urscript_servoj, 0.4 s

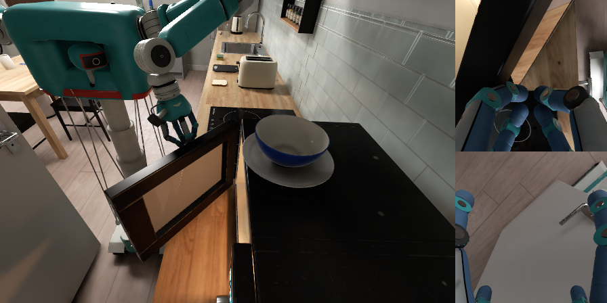R joints -2 134 -7 77 -45 93 76, 326 -600 1380, 0 0 -100, 0 100 0, 126, tips 0 -73 123, 72 0 123, 0 72 123, -72 0 123. L joints 109 82 -116 114 -89 72 -7, 428 413 1173, 11 24 -96, 58 -80 -14, 13, tips 0 13 123, 13 0 124, 0 -13 123, -13 0 123. Torso joints 625. Camera 871 514 1510, -77 2 -64, -1 100 4
servoj([-0.0264, 2.3437, -0.1149, 1.3397, -0.7878, 1.6246, 1.3193]) # right
rq_move(0) # right
set_thumb([0.000, -0.073, 0.123]) # right
set_index([0.072, 0.000, 0.123]) # right
set_middle([0.000, 0.072, 0.123]) # right
set_ring([-0.072, 0.000, 0.123]) # right
servoj([1.9081, 1.4357, -2.0322, 1.9917, -1.5509, 1.2625, -0.1197]) # left
rq_move(229) # left
set_thumb([0.000, 0.013, 0.123]) # left
set_index([0.013, 0.000, 0.124]) # left
set_middle([0.000, -0.013, 0.123]) # left
set_ring([-0.013, 0.000, 0.123]) # left
set_torso([0.625])

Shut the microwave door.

servoj([-0.0264, 2.3429, -0.1160, 1.3427, -0.7886, 1.6225, 1.3206]) # right
servoj([1.8520, 1.1853, -2.0749, 1.6728, -1.7006, 1.3030, -0.1366]) # left
set_index([0.013, 0.000, 0.123]) # left
set_torso([0.627])
